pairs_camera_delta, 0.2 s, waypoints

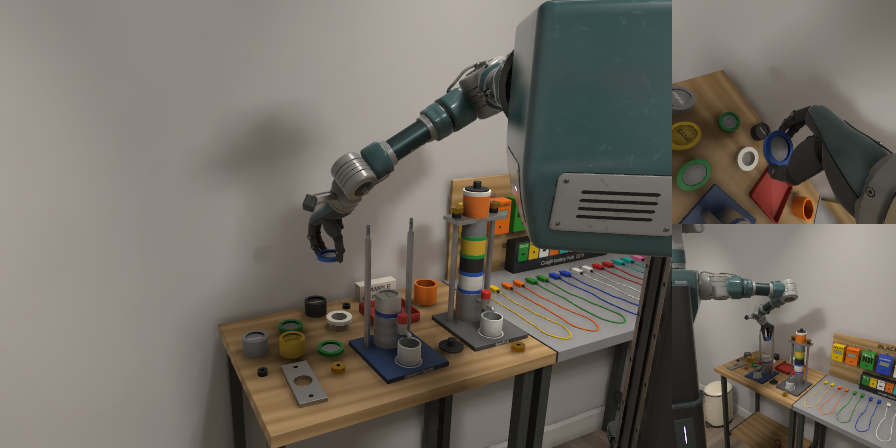R -15 64 1154, 14 91 39, -63 -22 75, 51, tips 15 13 124, 24 79 125, 6 79 125, -10 42 56, -22 42 51. Base. Camera 595, -1 -96 -29

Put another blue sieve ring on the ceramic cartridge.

position x=+94 y=-7 z=-22 rotation rx=-0.1 ry=+6.9 rz=+1.2 grip=-15 thumb thumb_x=+1 thumb_y=+24 thumb_z=-4 index index_x=-2 index_y=-13 index_z=-2 middle middle_x=+0 middle_y=-13 middle_z=-3 ring ring_x=+0 ring_y=+0 ring_z=+0 little little_x=+1 little_y=-1 little_z=+1 | base forward=+0 left=+0 turn_left=+0.0
